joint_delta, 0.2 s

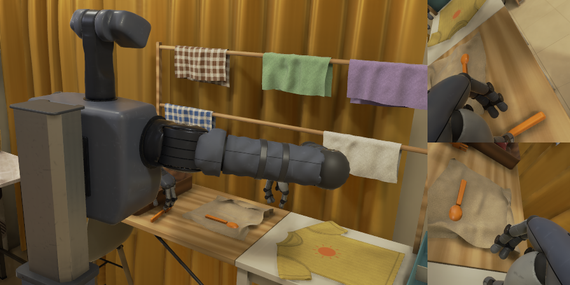R joints 75 67 -87 92 112 -52 -50, 527 -309 112, 0 0 -100, 45 89 0, 32, tips 15 23 124, 24 70 125, 6 70 125, -10 40 66, -21 39 59. L joints 87 42 -114 111 94 -35 -28, 421 76 52, 0 5 -100, -2 100 5, 28, tips 15 -25 125, 24 -69 125, 6 -68 125, -10 -40 66, -21 -39 59. Torso joints 701. Base. Camera -715 -689 680, 86 43 -28, 46 -89 4

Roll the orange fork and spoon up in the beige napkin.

R500500500500500500500501t500500500i500501500m500500500r500500500l501500500 L487501502492504506480498t500499500i500501500m500501500r500500500l500500500 B500500500
